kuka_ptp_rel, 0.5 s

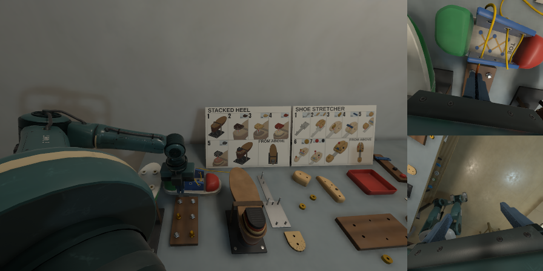R joints 28 128 -11 121 130 -91 18, 268 -398 400, 0 0 -100, 0 -100 0, 110. L joints 12 85 -36 122 73 -72 79, 315 383 80, 1 0 -100, 67 -74 0, 3. Torso joints 441. Base. Head 43 34. Camera 94 60 587, 60 56 -56, 68 -73 0

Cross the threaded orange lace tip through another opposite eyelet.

L: PTP_REL {A1 -4.22, A2 -6.79, A3 -4.81, A4 15.71, A5 -15.30, A6 -5.52, A7 22.46}
L: GRIP(0.4)
